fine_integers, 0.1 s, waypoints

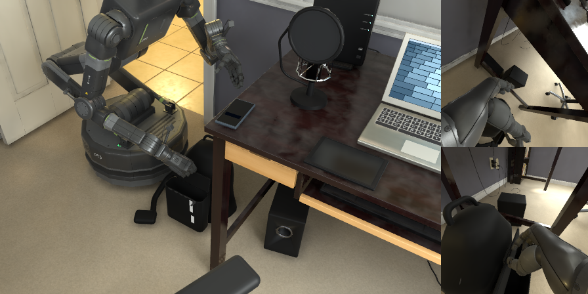R 470 -172 293, 0 50 -87, 100 0 0, 7, tips 14 31 124, 15 61 124, 7 44 66, -10 42 59, -22 41 53. L 509 50 638, 35 -85 -39, -65 -52 56, 96, tips 15 12 123, 21 -106 124, 4 -106 125, -13 -107 122, -28 -104 102. Camera 1257 -1208 1506, -40 65 -64, 84 54 2
46973,-17218,29324,-19301,-19324,-5180,691,1435,3095,12373,1549,6150,12431,681,4422,6574,-1019,4173,5888,-2158,4092,5310,50919,5002,63822,20033,-5448,8361,9600,1505,1196,12309,2111,-10564,12424,396,-10617,12530,-1256,-10691,12154,-2816,-10436,10223

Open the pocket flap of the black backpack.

46872,-16431,29242,-19259,-19294,-5159,394,1543,3370,12320,1567,5888,12383,676,4455,6643,-1029,4265,5751,-2091,4082,5223,50960,5034,63761,20035,-5438,8359,9600,1503,1195,12310,2112,-10562,12425,396,-10616,12531,-1257,-10692,12153,-2816,-10435,10223
